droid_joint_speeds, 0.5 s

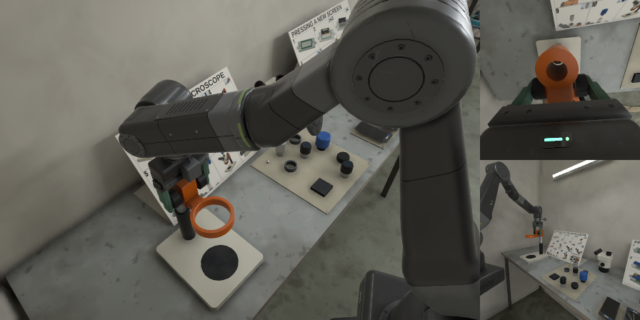R joints 3 36 77 0 68 20, 581 -92 1021, -1 0 -100, -40 -92 0, 92. Torso joints 472. Base. Camera 312 274 1564, 25 -65 -72, -94 -33 -3

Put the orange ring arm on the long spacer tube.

[0.00, 0.02, 0.02, 0.00, -0.04, 0.00, 0.26, 0.000, 0.000, 0.000, 0.000]
